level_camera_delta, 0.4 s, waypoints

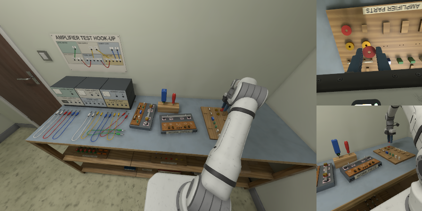R 544 613 619, 0 100 0, -8 0 -100, 27. Base. Camera 717, 0 68 73, 100 0 0

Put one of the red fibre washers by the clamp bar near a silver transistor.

R356498468500495501494 B500500500
